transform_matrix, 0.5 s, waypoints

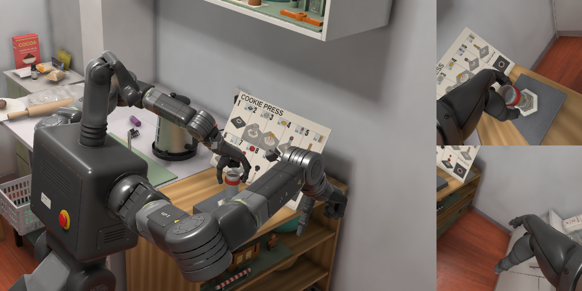R 370 -467 330, 0 0 -100, 100 0 0, 96, tips 15 -12 123, 23 106 124, 6 106 125, -10 40 66, -21 39 60. L 547 15 145, 0 -1 -100, -91 41 -1, 60, tips 15 -9 124, 24 -84 126, 6 -84 126, -10 -40 66, -22 -39 59. Base. Camera -555 -1137 1114, 59 66 -47, 76 -65 4
right matrix: -0.001 1.000 -0.002 0.370 1.000 0.001 0.002 -0.467 0.002 -0.002 -1.000 0.330; gripper: 0.096; thumb: 0.015 -0.012 0.123; index: 0.023 0.106 0.124; middle: 0.006 0.106 0.125; ring: -0.010 0.040 0.066; little: -0.021 0.039 0.060
left matrix: -0.413 -0.911 0.000 0.547 -0.911 0.413 -0.012 0.015 0.011 -0.005 -1.000 0.145; gripper: 0.060; thumb: 0.015 -0.009 0.124; index: 0.024 -0.084 0.126; middle: 0.006 -0.084 0.126; ring: -0.010 -0.040 0.066; little: -0.022 -0.039 0.059
base: 0.000 0.000 0.000

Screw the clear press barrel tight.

right matrix: -0.001 1.000 -0.002 0.370 1.000 0.001 0.003 -0.468 0.003 -0.002 -1.000 0.330; middle: 0.005 0.106 0.125
left matrix: 0.609 -0.793 0.015 0.547 -0.793 -0.609 -0.002 0.014 0.011 -0.011 -1.000 0.146; little: -0.021 -0.039 0.060
